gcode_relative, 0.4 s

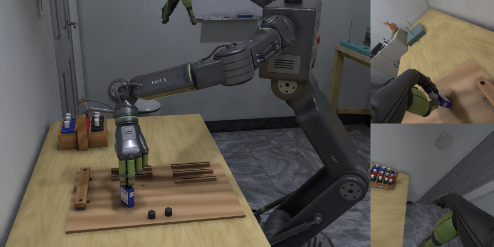R 424 52 386, 0 0 -100, 100 0 0, 96, tips 15 -12 123, 21 106 124, 4 106 125, -13 107 122, -28 104 102. L 310 703 84, 1 -1 -100, 58 -81 1, 8, tips 15 -34 124, 24 -56 125, 6 -57 126, -10 -40 63, -21 -39 57. Base. Camera -165 1526 611, 33 -87 -37, -93 -36 0

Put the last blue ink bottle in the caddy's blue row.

T2 G91 G1 X1.2 Y-0.6 Z74.3 A0.0 B0.0 C-3.0 S0.0
T2 M100 (ring) 0.1 0.2 -3.5
T2 M100 (little) 0.2 -0.1 -3.6
